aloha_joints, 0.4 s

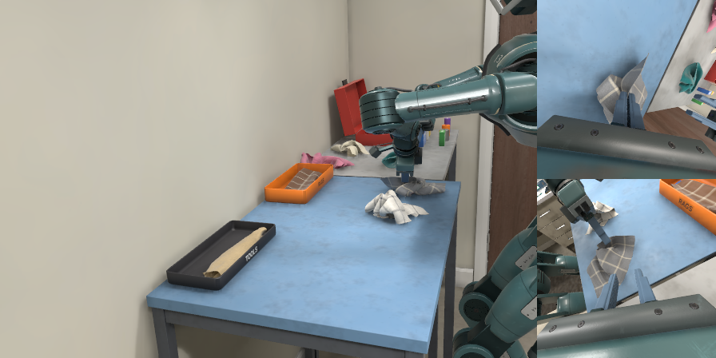R joints 63 85 -81 114 -51 51 -66, 377 -253 112, 12 74 -66, 96 -25 -11, 30. L joints 85 20 -109 112 65 -40 110, 361 -88 56, 9 -57 -82, 10 -81 57, 2. Torso joints 373. Base. Camera 125 1398 499, 40 -87 -28, -92 -40 -7
[1.489, 0.347, -1.896, 1.957, 1.136, -0.690, 1.915, 0.02, 1.102, 1.484, -1.407, 1.996, -0.894, 0.889, -1.149, 0.27, 0.373, 0.000, 0.000, 0.000]

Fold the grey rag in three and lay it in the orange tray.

[1.489, 0.347, -1.896, 1.957, 1.136, -0.690, 1.915, 0.00, 1.184, 1.394, -1.402, 2.049, -1.232, 0.920, -0.588, 0.27, 0.373, 0.000, 0.000, 0.000]
